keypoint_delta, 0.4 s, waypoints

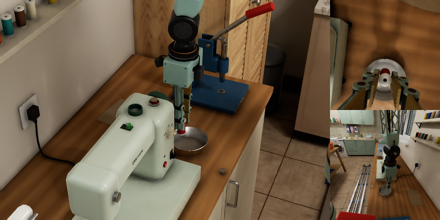R 51 1060 1381, 0 100 0, 40 1 91, 27. Base. Camera 1165, 0 59 80, 100 0 0

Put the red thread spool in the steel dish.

R500526499512501525490501475
